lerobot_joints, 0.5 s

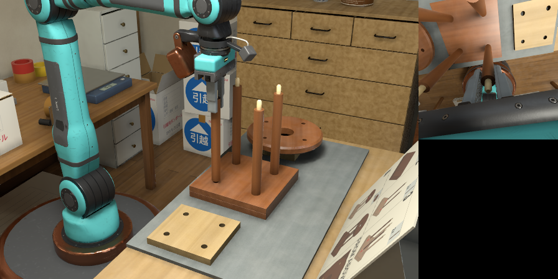R joints -1 -8 98 0 90 168, 574 8 241, 0 0 -100, 22 -97 0, 21. Camera 1195 -793 659, -56 70 -45, 78 62 -1
{"j1.pos": -0.9, "j2.pos": -7.9, "j3.pos": 97.8, "j4.pos": 0.0, "j5.pos": 90.1, "j6.pos": 168.0, "grip.pos": 19}

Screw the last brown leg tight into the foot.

{"j1.pos": -0.9, "j2.pos": -7.9, "j3.pos": 98.0, "j4.pos": -0.1, "j5.pos": 90.0, "j6.pos": 156.5, "grip.pos": 27}
